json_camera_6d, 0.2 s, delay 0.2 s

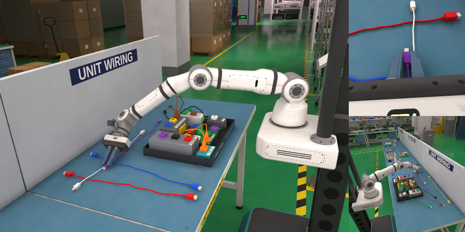R -277 196 1219, -30 82 -49, -92 -11 37, 13. Base. Camera 636, -4 -93 -37
{"arm": {"position": [-0.277, 0.196, 1.219], "rotation": [-0.248, -0.563, -0.788, -0.923, -0.111, 0.370], "gripper": 0.013}, "base": [0.000, 0.000, 0.000]}

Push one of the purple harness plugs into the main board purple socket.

{"arm": {"position": [-0.269, 0.163, 1.222], "rotation": [-0.256, -0.541, -0.801, -0.922, -0.111, 0.370], "gripper": 0.000}, "base": [0.000, 0.000, 0.000]}
